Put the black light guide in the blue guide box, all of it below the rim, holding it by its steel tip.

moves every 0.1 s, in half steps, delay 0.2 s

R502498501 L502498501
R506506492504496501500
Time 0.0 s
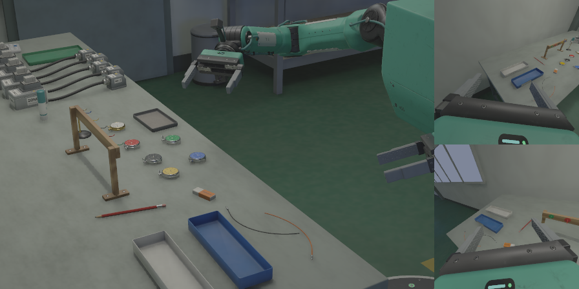C526 R487656658464529411408501538110e554665783 L570647530405532504511522597110e685696518

R509516477513492499500
R513534458523486499500 L503500500
R517552441533480498479
R521568432541474497500
R522578430544470497463
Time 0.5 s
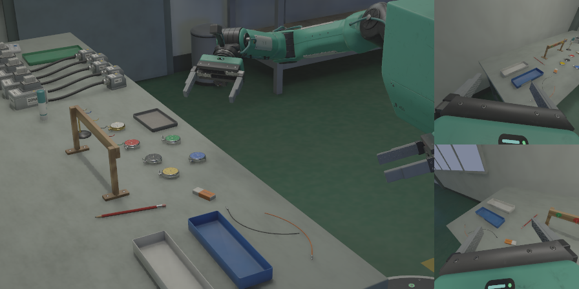C526 R489662651471540413405498530110e549669778 L570647530405532504511522597110e685696517

R521584434547470496500
R524586438547470496474
R522588444547470496500
R519592448546470498492
R516588455543472498500
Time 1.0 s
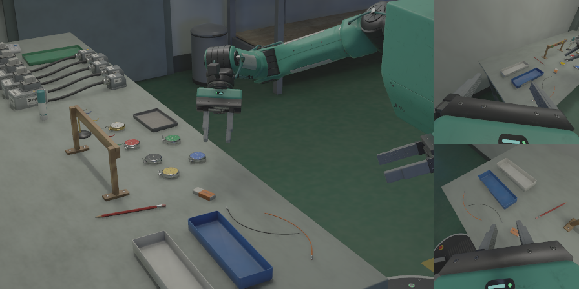C526 R494684633496574433400495500042e532675753 L570647530405532504511522597110e685696518

R515582464538476497500
R510562475526484498500
R507540483
R503522492502500501500
R503510500
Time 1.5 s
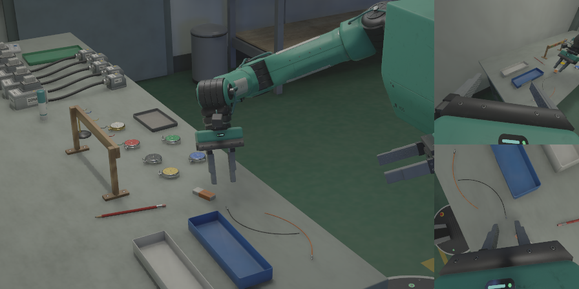C526 R498705622509591461402500478036e522677731 L570647529405532504511522597110e685696518

hold
hold
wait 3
R502496504
hold
hold
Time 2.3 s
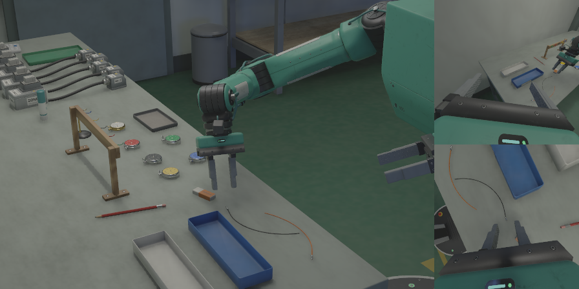C526 R498708621509592461402500479036e523678729 L570647529405532504511522597110e685696518

R502500501500500500492
R505514493500498500500
R509528487500498500494
R510536482500498500500
R507536483500498500500
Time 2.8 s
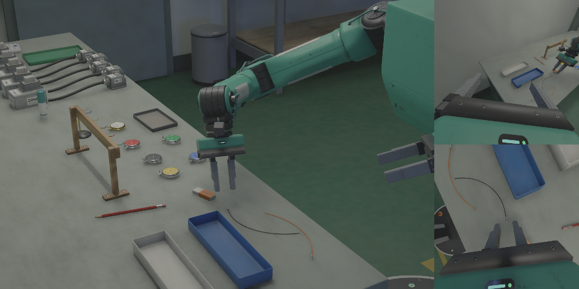C526 R499710620509592461403500478022e523678729 L570647529405532504511522597110e685696518

R505532486
R506524492
R503514495
R502508497
R501504498
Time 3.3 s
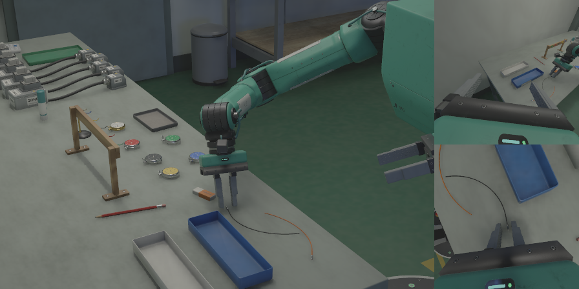C526 R500718616510592461403500477022e524682726 L570647529405532504511522597110e685696518

hold
hold
R502502501499500502478
hold
R499502502500500500500
hold
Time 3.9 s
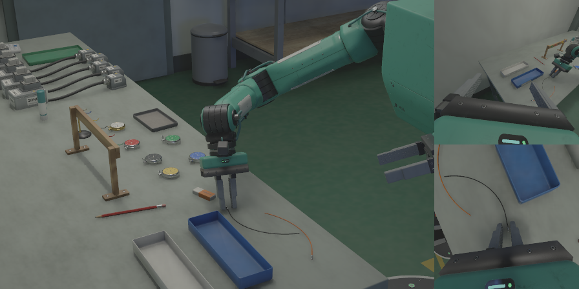C526 R501719616509592461403500477006e524683725 L570647529405532504511522597110e685696518

hold
R502502501
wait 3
R502486501
R502468501
R500442500
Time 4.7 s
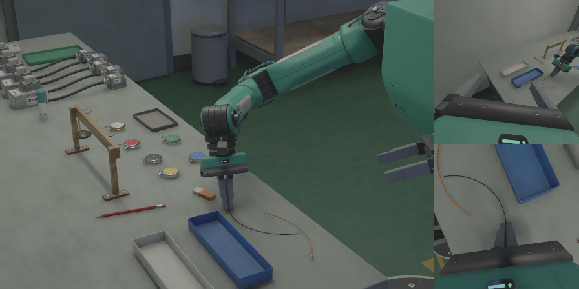C526 R500719616509592461403500477003e524683725 L570647529405532504511522597110e685696518

R501426498500502500500
R499420492500514500500
R496422485500526500500
R492432470500532500500
R488442455499536502500
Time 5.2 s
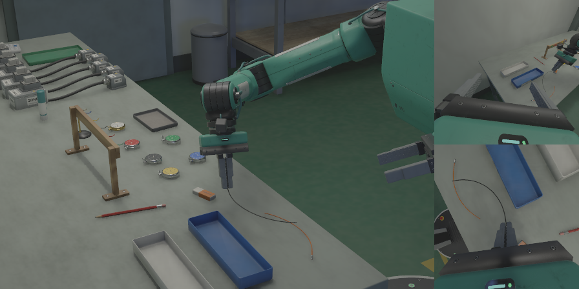C526 R500702614506592461401500484003e521677724 L570647529405532504511522597110e685696518

R485466441500536500500
R483486434500534500500
R485502441499530502500
R489510453499526502500
R493512471497518500500
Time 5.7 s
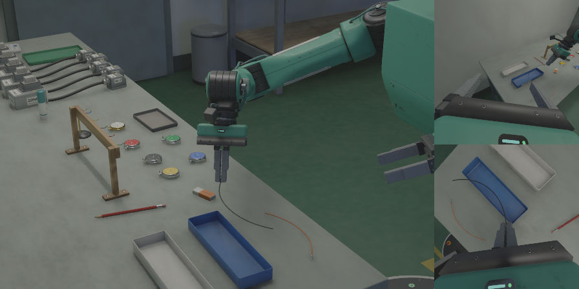C526 R496692600494592461401500516003e517672710 L570647529405532504511522597110e685696518

R497508483497510500500
R497504493499506502500
hold
hold
hold
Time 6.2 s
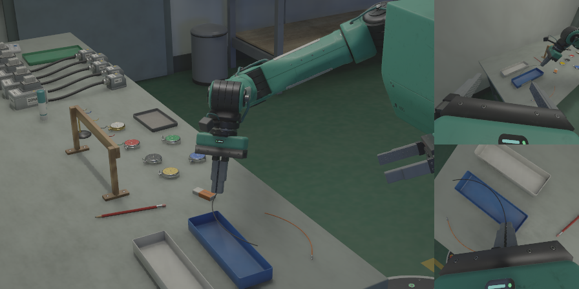C526 R494695593489592461404500528003e517673702 L570647529405532504511522597110e685696518

R499512502500496500500
R498528499500494500500
R497540498500492500500
R496544499500492500500
R494546498500492500500
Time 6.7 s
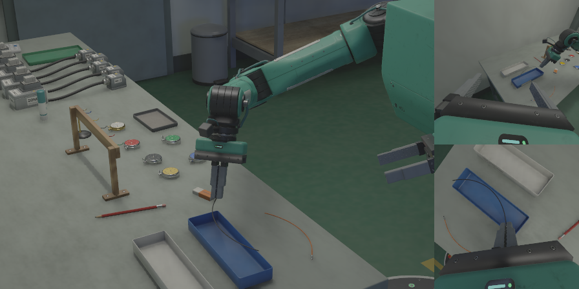C526 R494699593490592461403500525003e518674702 L570647529405532504511522597110e685696518

R494546498500492500500
R495542497500492500500
R497538498500492500500
R496532499500494500500
R496526502500496500500
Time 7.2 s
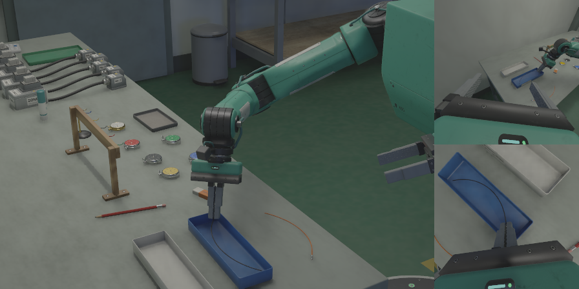C526 R492711591493592461402500518003e520678702 L570647529405532504511522597110e685696518

R497520500499496502500
R500514500
R499506502
hold
R500498503
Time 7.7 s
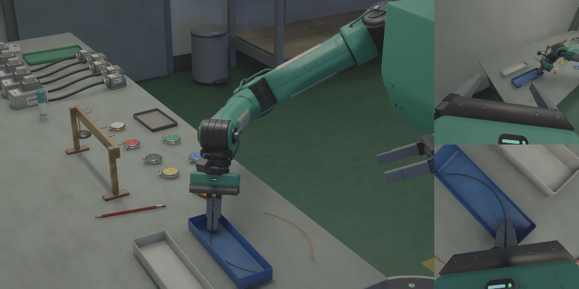C526 R491718591494592461401500514003e521681702 L570647529405532504511522597110e685696518

hold
R500498503498500499510
hold
R502498501500500500500
R502498501
R502496501
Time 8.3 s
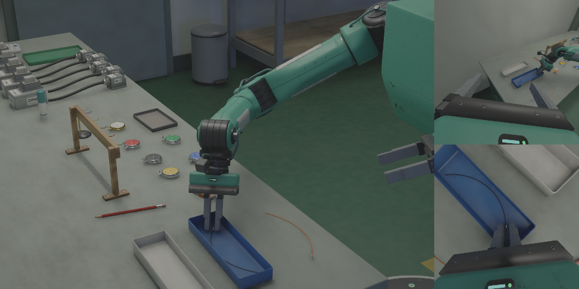C526 R491718591494592460401500514013e521681702 L570647529405532504511522597110e685696518

R500480503
R502460504
R501434508e491480496
R502416511
R503406519
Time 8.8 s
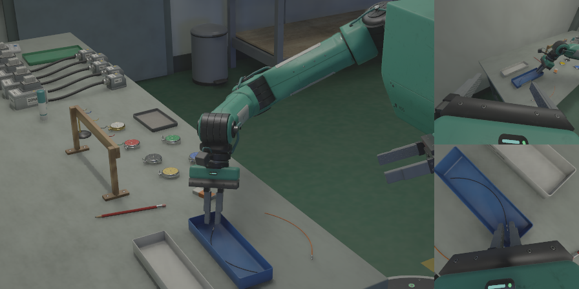C526 R491712591494592460401500514013e520679702 L570647529405532504511522597110e685696518

R505404528500500500540
R506410533500500500540
R504420532501500498540
R504444525501498498540
R502462518500500500540
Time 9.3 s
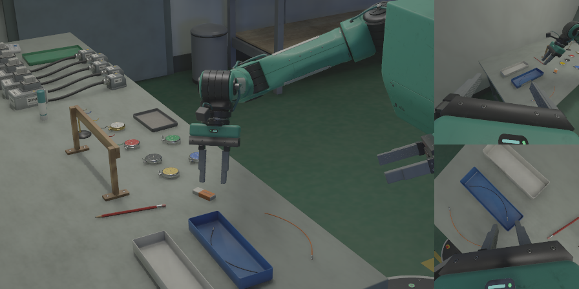C526 R492688597494592460401500514049e516670705 L570647529405532504511522597110e685696518

R502482511500500500534
hold
hold
hold
hold
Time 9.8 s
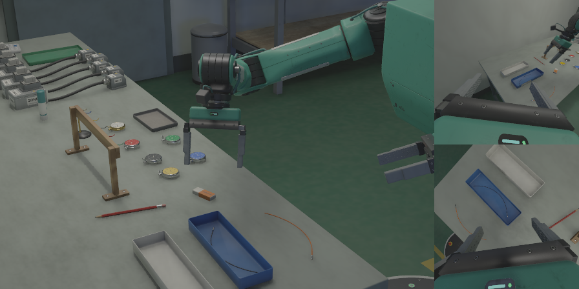C526 R492681600495592460401500514110e515666707 L570647529405532504511522597110e685696518

hold
hold
hold
hold
hold
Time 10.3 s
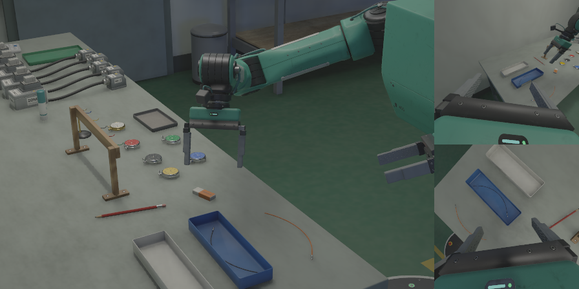C526 R492681600495592461401500514110e515666707 L570647529405532504511522597110e685696518

hold
hold
hold
hold
hold
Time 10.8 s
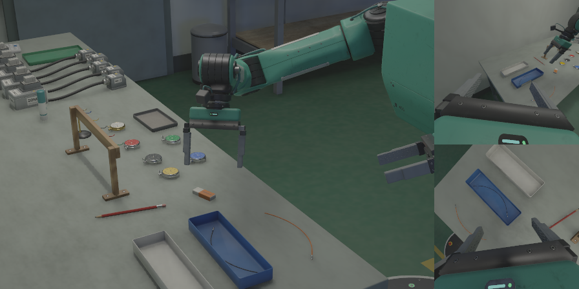C526 R492681600495592461401500514110e515666707 L570647529405532504511522597110e685696518

done
